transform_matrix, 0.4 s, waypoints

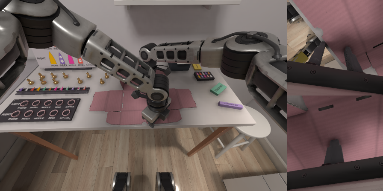R 502 -23 15, -10 0 -99, -99 -3 10, 0. L 338 -53 15, 4 -6 -100, 74 -67 7, 47. Base. Head 0 50. Camera 113 0 446, 64 0 -76, 0 -100 0
right matrix: 0.035 -0.994 -0.102 0.502 -0.999 -0.035 -0.002 -0.023 -0.002 0.102 -0.995 0.015; gripper: 0.000
left matrix: 0.673 0.739 0.036 0.338 0.739 -0.671 -0.058 -0.053 -0.018 0.066 -0.998 0.015; gripper: 0.047
base: 0.000 0.000 0.000
head: -0.001 0.874

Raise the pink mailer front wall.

right matrix: 0.040 -0.989 -0.139 0.493 -0.999 -0.040 -0.007 -0.023 0.001 0.139 -0.990 -0.007
left matrix: 0.679 0.732 0.064 0.353 0.734 -0.676 -0.058 -0.051 0.001 0.086 -0.996 0.022; gripper: 0.044
head: -0.001 0.873
